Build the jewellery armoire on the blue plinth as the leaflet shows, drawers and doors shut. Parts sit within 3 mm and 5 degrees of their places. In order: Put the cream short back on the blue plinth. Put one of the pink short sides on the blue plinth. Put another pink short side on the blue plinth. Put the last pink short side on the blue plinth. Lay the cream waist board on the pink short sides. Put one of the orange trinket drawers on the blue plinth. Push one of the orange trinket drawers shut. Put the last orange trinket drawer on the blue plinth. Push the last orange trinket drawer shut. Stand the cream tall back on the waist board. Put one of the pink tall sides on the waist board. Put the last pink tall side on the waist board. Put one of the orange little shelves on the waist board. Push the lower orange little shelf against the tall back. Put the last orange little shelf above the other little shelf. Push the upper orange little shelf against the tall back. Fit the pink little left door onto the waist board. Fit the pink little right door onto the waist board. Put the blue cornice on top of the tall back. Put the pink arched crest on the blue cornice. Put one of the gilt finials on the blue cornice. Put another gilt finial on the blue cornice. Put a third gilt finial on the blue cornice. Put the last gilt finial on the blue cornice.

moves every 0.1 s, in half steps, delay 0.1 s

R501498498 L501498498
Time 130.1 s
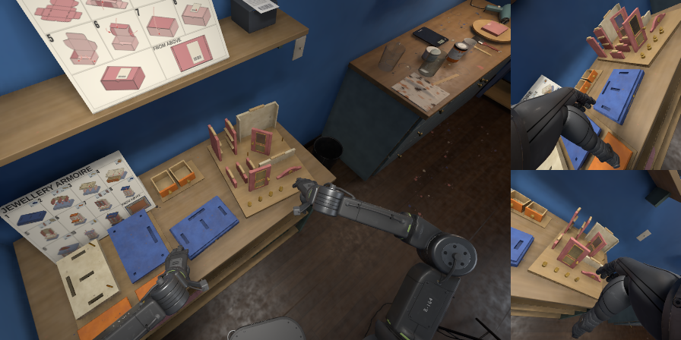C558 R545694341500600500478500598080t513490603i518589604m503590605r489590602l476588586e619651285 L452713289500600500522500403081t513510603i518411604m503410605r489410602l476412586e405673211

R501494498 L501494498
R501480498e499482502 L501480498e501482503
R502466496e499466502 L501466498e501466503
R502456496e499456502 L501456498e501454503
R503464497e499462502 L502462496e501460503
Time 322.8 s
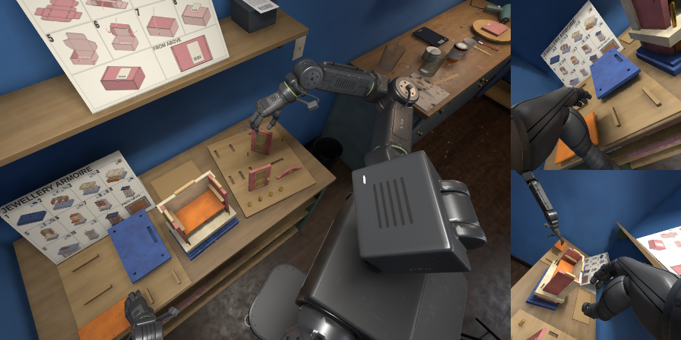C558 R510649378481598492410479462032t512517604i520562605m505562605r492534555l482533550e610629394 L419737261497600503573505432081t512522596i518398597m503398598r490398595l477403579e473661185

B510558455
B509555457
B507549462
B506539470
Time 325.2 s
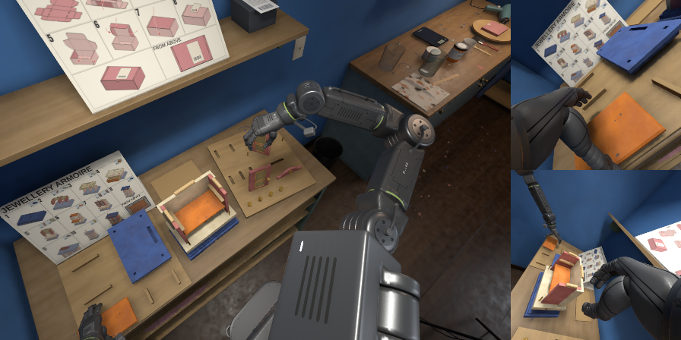C558 R507649362480598496404479479032t512517604i520562605m505562605r492534555l482533550e608630357 L384750250497600504560505420081t512522596i518398597m503398598r490398595l477403579e432662179

hold
hold
hold
hold
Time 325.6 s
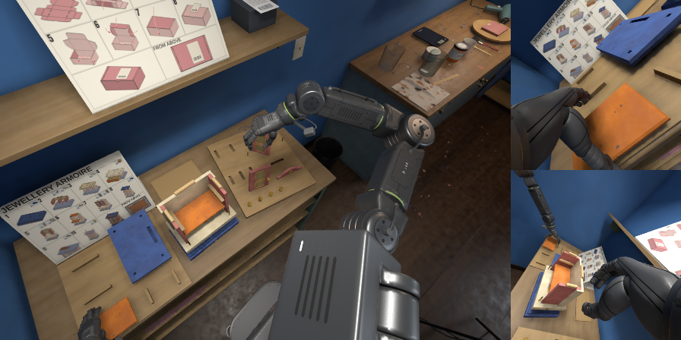C558 R507649362480598496404479479032t512517604i520562605m505562605r492534555l482533550e608630357 L383753248497600503560505420081t512522596i518398597m503398598r490398595l477403579e432663181

L503516499
L504532500
L504542500
L502542501
L500528500
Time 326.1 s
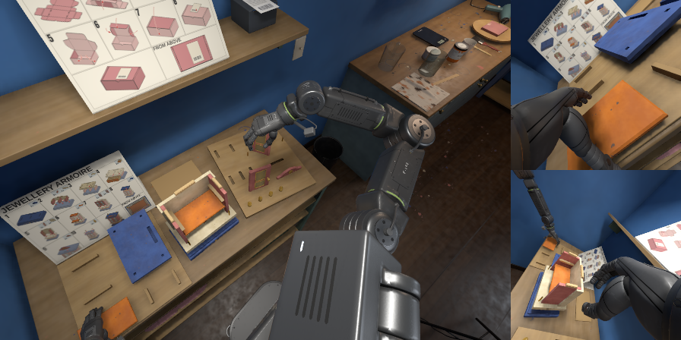C558 R507649362480598496404479479032t512517604i520562605m505562605r492534555l482533550e608630357 L383757248497600503560504420081t512522596i518398597m503398598r490398595l477403579e432666183

hold
hold
hold
hold
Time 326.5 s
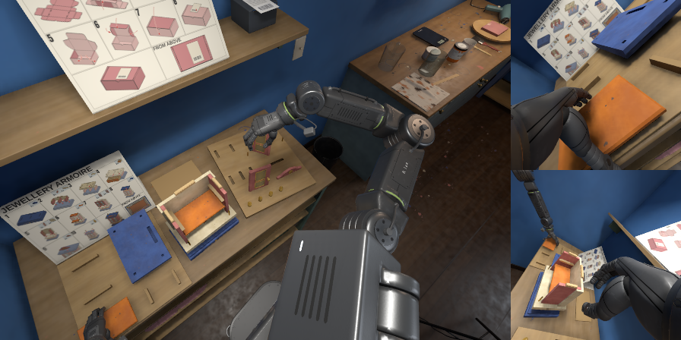C558 R507649362480598496404479479032t512517604i520562605m505562605r492534555l482533550e608630357 L383761248497600503560505420081t512522596i518398597m503398598r490398595l477403579e432668185

Lt500496503i500507504m500505503r500505503l500505504
Lt500495503
Li500506504m500505503r500505503l499505504
Li500501500m500505503r500504503l499506504
Lt500499501i500499499m500504503r500504503l500506504
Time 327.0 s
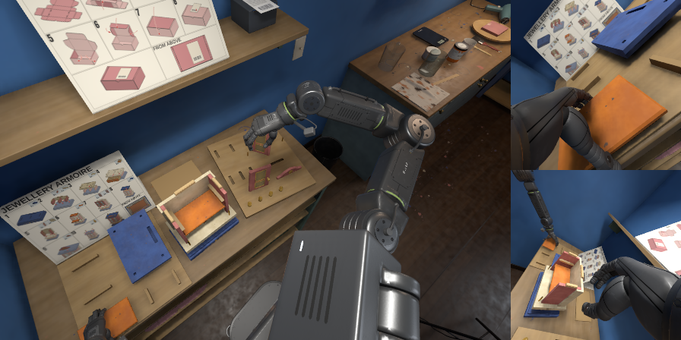C558 R507649362480598496404479479032t512517604i520562605m505562605r492534555l482533550e608630357 L383761248497600503560505420081t512518599i518404600m503403601r490403598l477410584e432668185

Lt500499501m500504503r500505503
Lt500497502m500505503r500506502l500504502
Lt500496503m500506502r500506502l500504502
Lm500506501r500501500
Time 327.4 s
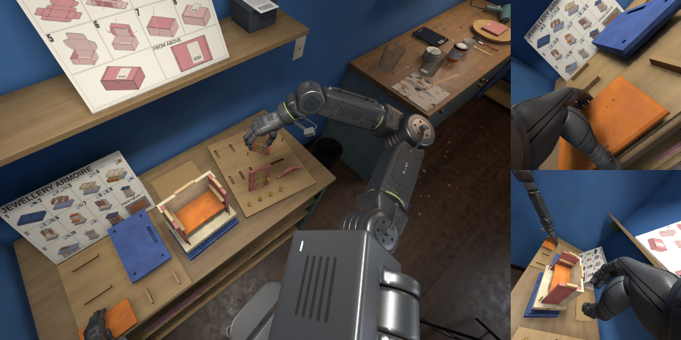C558 R507649362480598496404479479032t512517604i520562605m505562605r492534555l482533550e608630357 L383761248497600503560505420081t512516600i518403600m503408605r490408601l477416588e432668185

L503500499t500494502i500501501m500501500r500499500l500495498
Lt500487504i500504502m500502500
Lt500483504i500506502m500504500r500501500
Lm500506501r500504501
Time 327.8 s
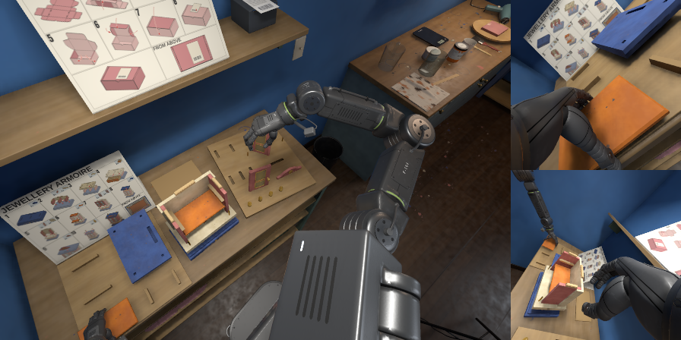C558 R507649362480598496404479479032t512517604i520562605m505562605r492534555l482533550e608630357 L383761248497600503560504420081t513515601i518404600m503408605r489407601l477416588e432668185

Lt499487503i500505502m500509502l500499499
hold
hold
Lt498489502i500506502l499498499
hold
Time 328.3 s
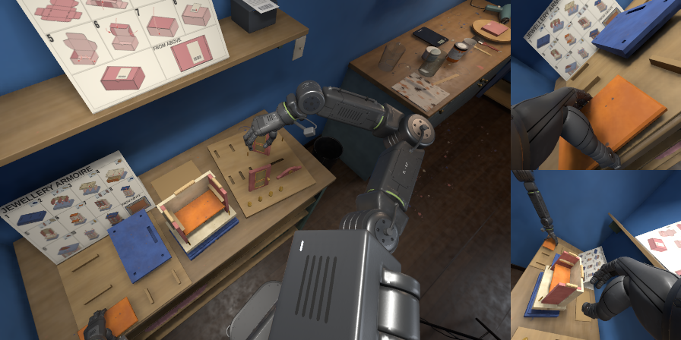C558 R507649362480598495404479479032t512517604i520562605m505562605r492534555l482533550e608630357 L383761248497600503560504420081t513512602i518406601m503408605r489407601l477417588e432668185

hold
L503478499
L504452500t497490502m501510501r501505501
L509416504
L519390511
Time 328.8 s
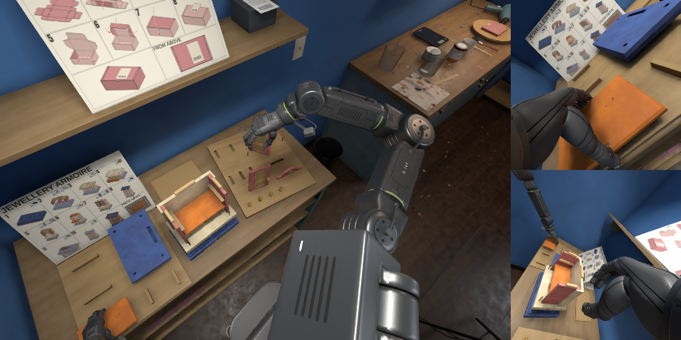C558 R507649362480598495404479479032t512517604i520562605m505562605r492534555l482533550e608630357 L383757248497600503560504420081t513512602i518406601m503408605r489407601l477415588e432667184

L537376524
L553372538500498500500
L570376550t496490502r501504501
L581384557
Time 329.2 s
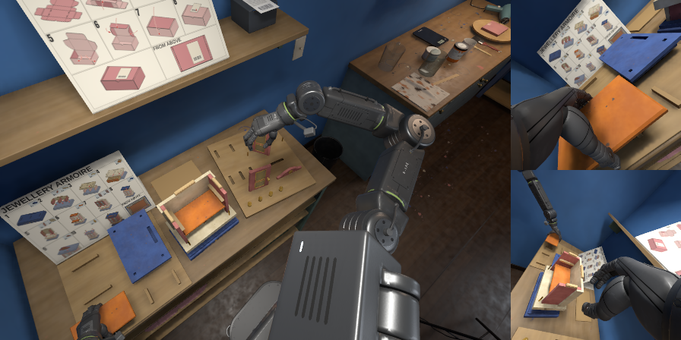C558 R507649362480598496404479479032t512517604i520562605m505562605r492534555l482533550e608630357 L388739252497600503560504420081t513512602i518406601m503408605r490407601l477415587e433658176

L590388563
L593392565
L592392567
L593394565501498498500e487496518
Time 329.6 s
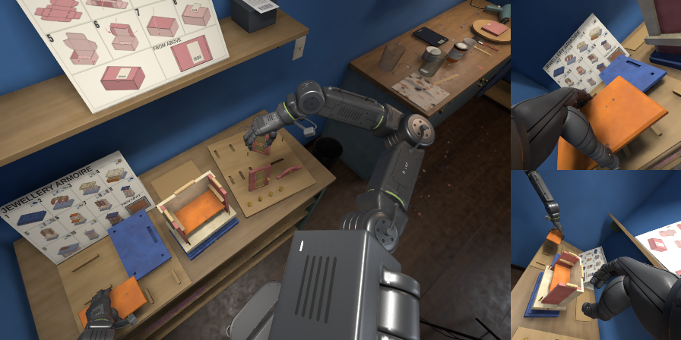C558 R507649362480598495404479479032t512517604i520562605m505562605r492534555l482533550e608630357 L402722262497600503561504421081t512512602i518406601m503408605r490407600l477415587e434653173

L594396568e482504529
L596398569t498490502e477512540
L600404570e473524558
L603410574500500500500e469534576
